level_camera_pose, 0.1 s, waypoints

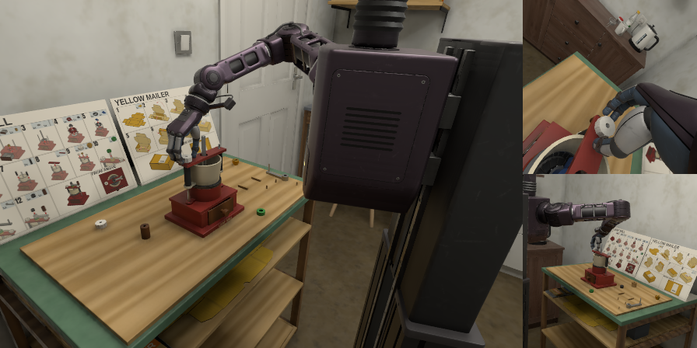R -173 307 722, 0 100 1, -60 1 -80, 33, tips 12 17 105, 20 63 105, 6 62 105, -8 33 56, -18 33 50. Base. Camera 523, 2 43 90, 100 -5 0
R457577431500600501440501420033t500500500i500500500m500500500r500500500l500500500 B500500500

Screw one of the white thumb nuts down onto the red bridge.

R457577430499600500522500402034l500500498
